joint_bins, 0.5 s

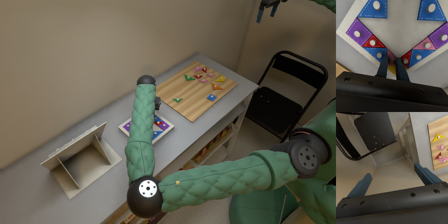R joints 120 55 -92 103 -68 108 -129, 698 -324 307, 0 0 -100, 0 100 0, 110. L joints 118 74 -116 112 98 -88 -10, 672 489 36, 0 0 -100, 71 70 -1, 19. Torso joints 454. Camera 5 847 912, 54 -38 -75, -58 -81 -1

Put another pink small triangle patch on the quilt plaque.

128 128 128 128 128 128 128 255 133 123 134 128 134 120 138 45 128
